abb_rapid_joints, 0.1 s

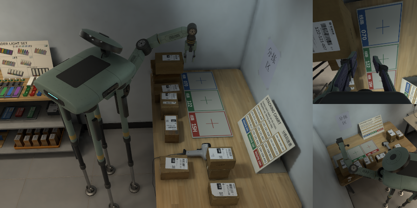R joints -14 113 78 65 73 110 92, 765 -214 285, -1 0 -100, 53 -85 0, 44. Torso joints 584. Base. Camera -733 -1051 1438, 57 44 -69, 60 -80 -1
MoveAbsJ [-14.0,112.8,77.8,64.9,72.7,110.2,91.7], vmax, fine, tool0;
g_MoveTo 43.7;
Set_torso [584.0];
Set_base [0.0,0.0,0.0];

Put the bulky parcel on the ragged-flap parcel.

MoveAbsJ [-10.2,113.7,80.8,52.0,76.2,111.1,97.0], vmax, fine, tool0;
Set_base [-0.1,-0.1,0.0];
